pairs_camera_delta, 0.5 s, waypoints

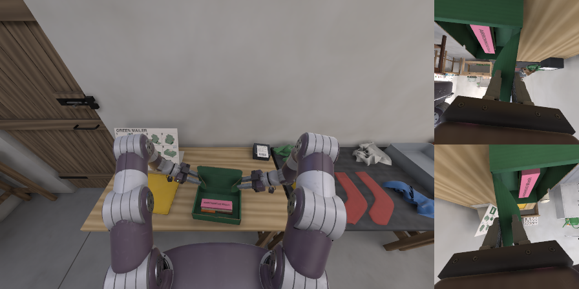R 120 204 753, -83 28 49, -13 75 -65, 25. L -97 187 774, 84 42 33, 13 -76 64, 26. Base. Camera 848, 0 -73 -69

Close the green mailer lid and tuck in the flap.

R: position x=+2 y=-5 z=+5 rotation rx=+0.0 ry=-0.5 rz=+0.6 grip=-19 | L: position x=+1 y=-6 z=+6 rotation rx=-0.3 ry=+0.7 rz=-0.1 grip=-26 | base forward=+0 left=+0 turn_left=+0.0
